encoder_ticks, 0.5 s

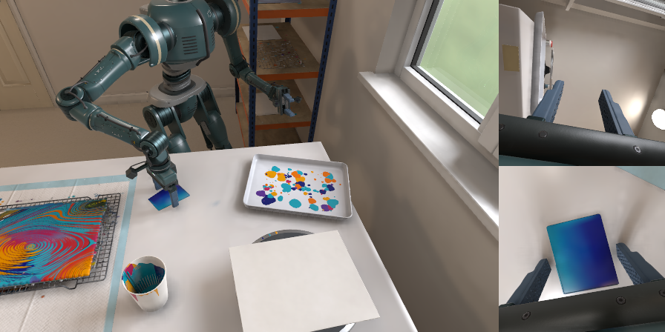R joints 15 75 -26 96 74 -82 -66, 383 -477 864, 0 0 -100, -98 19 0, 93. L joints -5 21 -16 102 -38 24 -33, 488 118 945, 75 -62 23, -22 10 97, 51. Torso joints 429. Camera 1032 -900 1634, -45 60 -66, 80 60 1
2220,2897,1753,3145,2892,1116,1295,93,1993,2290,1870,3204,1612,2324,1667,51,429

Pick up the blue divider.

2220,2894,1752,3142,2889,1118,1293,93,1994,2290,1870,3204,1612,2323,1667,51,428
